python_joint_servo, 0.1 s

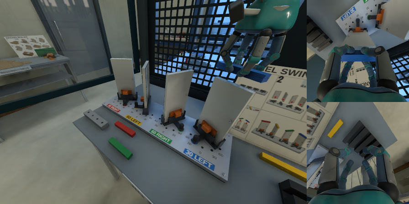R joints 42 75 -48 127 79 -88 -109, 345 -329 217, 0 0 -100, -98 21 0, 36, tips 0 -24 123, 25 0 123, 0 25 123, -25 0 123. L joints 90 10 -69 64 86 -92 -17, 474 -51 289, 1 -1 -100, -4 100 -1, 26, tips 0 19 121, 19 0 122, 0 -21 122, -22 0 122. Torso joints 570. Base. Head 25 37. Camera 155 36 375, 73 34 -60, 42 -91 0
right.servo_j([0.728, 1.313, -0.831, 2.222, 1.387, -1.540, -1.906])
right.gripper.move(0.036)
right.move_thumb(0.000, -0.024, 0.123)
right.move_index(0.025, 0.000, 0.123)
right.move_middle(0.000, 0.025, 0.123)
right.move_ring(-0.025, 0.000, 0.123)
left.servo_j([1.563, 0.181, -1.198, 1.121, 1.494, -1.608, -0.298])
left.gripper.move(0.026)
left.move_thumb(0.000, 0.019, 0.121)
left.move_index(0.019, 0.000, 0.122)
left.move_middle(0.000, -0.021, 0.122)
left.move_ring(-0.022, 0.000, 0.122)
torso.move(0.570)
base.move(0.000, 0.000, 0.000)
head.move(0.437, 0.638)

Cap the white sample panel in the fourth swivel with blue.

right.gripper.move(0.037)
right.move_thumb(0.000, -0.024, 0.122)
right.move_index(0.025, 0.000, 0.124)
left.servo_j([1.557, 0.170, -1.200, 1.100, 1.490, -1.602, -0.286])
left.gripper.move(0.012)
left.move_thumb(0.000, -0.007, 0.104)
left.move_index(-0.019, -0.001, 0.092)
left.move_middle(-0.001, 0.018, 0.090)
left.move_ring(0.017, -0.001, 0.091)
